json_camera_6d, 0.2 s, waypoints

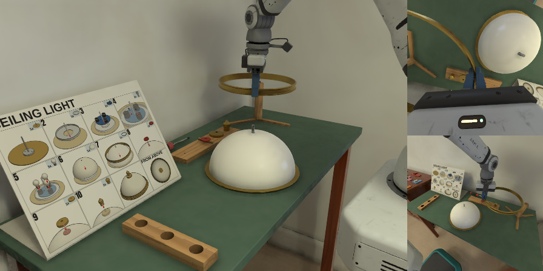R 160 -134 1152, -1 93 36, -22 35 -91, 4. Base. Camera 497, -1 -93 -37
{"arm": {"position": [0.160, -0.134, 1.152], "rotation": [0.974, 0.089, -0.206, -0.225, 0.352, -0.909], "gripper": 0.004}, "base": [0.000, 0.000, 0.000]}

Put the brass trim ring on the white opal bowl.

{"arm": {"position": [0.142, -0.114, 1.108], "rotation": [0.956, 0.116, -0.268, -0.292, 0.353, -0.889], "gripper": 0.000}, "base": [0.000, 0.000, 0.000]}
